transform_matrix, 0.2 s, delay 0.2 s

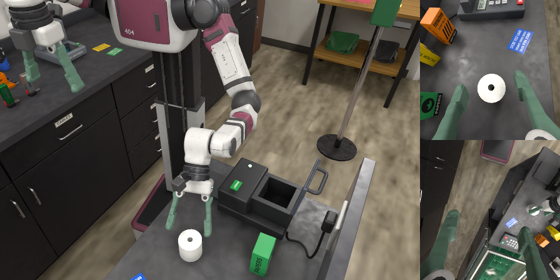R 527 32 426, 0 0 -100, 0 100 0, 100. L 560 338 100, 63 10 -77, 16 -99 0, 80. Camera 957 540 770, -71 -26 -66, -35 94 0
right matrix: -1.000 0.000 0.000 0.527 0.000 1.000 0.000 0.032 0.000 0.000 -1.000 0.426; gripper: 0.100
left matrix: 0.758 0.157 0.633 0.560 0.122 -0.988 0.100 0.338 0.641 0.001 -0.768 0.100; gripper: 0.080

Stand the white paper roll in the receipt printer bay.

right matrix: -1.000 0.001 0.000 0.526 0.001 1.000 0.000 0.033 0.000 0.000 -1.000 0.426
left matrix: 0.757 0.156 0.634 0.560 0.120 -0.988 0.100 0.340 0.642 0.001 -0.767 0.096
